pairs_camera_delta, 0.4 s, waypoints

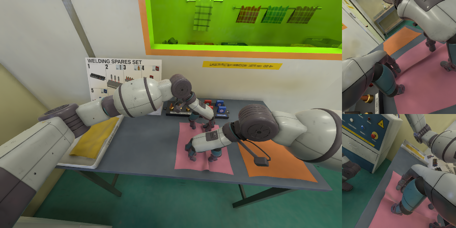R 121 181 477, -1 70 71, -99 -11 10, 48, tips 21 12 153, 29 80 155, 6 80 155. L 148 69 590, 1 70 71, -99 -9 10, 40, tips 21 -31 153, 30 -96 155, 6 -86 154. Base. Head 5 45. Camera 485, 0 -71 -71

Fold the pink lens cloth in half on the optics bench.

R: position x=-4 y=+1 z=+3 rotation rx=+0.0 ry=+0.1 rz=-0.3 grip=-9 thumb thumb_x=+0 thumb_y=+1 thumb_z=+0 index index_x=+0 index_y=-10 index_z=+0 middle middle_x=+0 middle_y=-8 middle_z=+0 | L: position x=-7 y=+1 z=+5 rotation rx=+0.0 ry=-0.5 rz=+0.6 grip=-3 thumb thumb_x=+0 thumb_y=-4 thumb_z=+0 index index_x=+0 index_y=+1 index_z=+0 middle middle_x=+0 middle_y=+0 middle_z=+0 | base forward=+0 left=+0 turn_left=+0.0 | head pan=+0.1 tilt=+0.0
